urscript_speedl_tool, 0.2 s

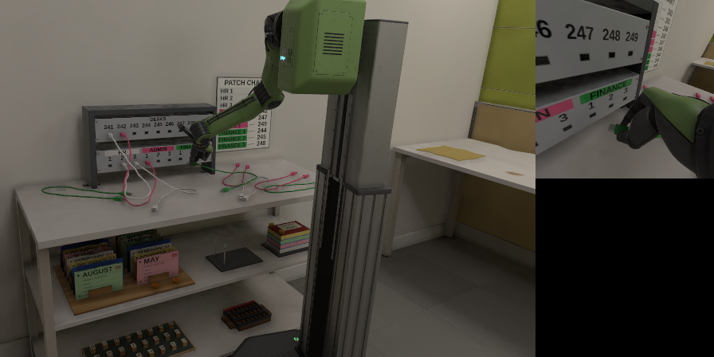R -268 513 1809, -40 88 26, 42 -7 90, 2, tips 15 35 124, 16 59 125, 6 45 63, -10 43 56. Base. Camera 1352, 2 30 95, 100 -7 0

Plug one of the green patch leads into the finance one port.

speedl(in_tool([0.040, -0.035, -0.003, -0.45, 0.07, 0.90]), a=5)
rq_move(255)
set_thumb([0.000, 0.000, 0.000])
set_index([0.000, 0.000, 0.000])
set_middle([0.000, 0.000, 0.000])
set_ring([0.000, 0.000, 0.000])
set_base([0.000, 0.000, 0.00])
